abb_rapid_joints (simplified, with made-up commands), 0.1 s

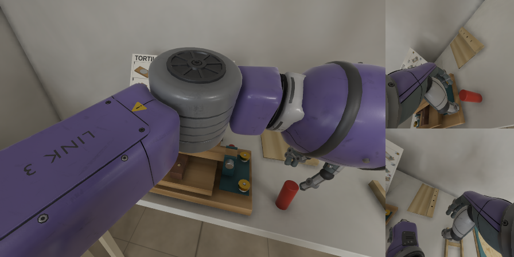R joints 145 56 -86 107 79 -96 63, 520 -245 322, 0 0 -100, 97 -26 0, 37, tips 15 21 124, 24 72 125, 6 73 125, -10 40 66. L joints 127 -18 -98 70 67 -105 89, 490 -144 132, -7 34 -94, -98 -20 0, 50, tips 15 -14 125, 24 -79 125, 7 -79 126, -10 -40 66. Torso joints 409. Base. Camera 179 22 444, 78 20 -59, 25 -97 0
T_ROB_R: MoveAbsJ [145.3,56.3,-85.6,107.2,78.7,-95.8,62.6], v10, fine, tool0;
T_ROB_R: g_MoveTo 36.7;
T_ROB_R: Set_thumb [14.6,20.8,124.1];
T_ROB_R: Set_index [23.8,72.3,125.2];
T_ROB_R: Set_middle [5.9,72.7,125.2];
T_ROB_R: Set_ring [-10.2,40.1,66.2];
T_ROB_L: MoveAbsJ [126.7,-18.2,-98.1,70.0,66.7,-105.4,89.2], v10, fine, tool0;
T_ROB_L: g_MoveTo 50.0;
T_ROB_L: Set_thumb [15.1,-14.1,124.6];
T_ROB_L: Set_index [23.9,-79.3,125.5];
T_ROB_L: Set_middle [6.7,-78.9,125.5];
T_ROB_L: Set_ring [-10.0,-40.3,65.9];
Set_torso [408.6];
Set_base [0.0,0.0,0.0];

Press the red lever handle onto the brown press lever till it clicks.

T_ROB_R: MoveAbsJ [145.1,56.3,-85.7,107.3,78.7,-95.7,62.7], v10, fine, tool0;
T_ROB_R: g_MoveTo 36.5;
T_ROB_R: Set_thumb [14.2,21.4,123.9];
T_ROB_R: Set_index [24.5,71.5,125.4];
T_ROB_R: Set_middle [5.8,73.1,125.3];
T_ROB_R: Set_ring [-10.2,39.8,66.2];
T_ROB_L: MoveAbsJ [125.3,-18.9,-98.0,68.8,65.3,-105.2,88.8], v80, fine, tool0;
T_ROB_L: g_MoveTo 50.2;
T_ROB_L: Set_thumb [15.2,-13.9,124.6];
T_ROB_L: Set_index [24.2,-79.5,125.4];
T_ROB_L: Set_ring [-10.0,-40.5,65.2];
Set_base [0.0,0.1,0.0];
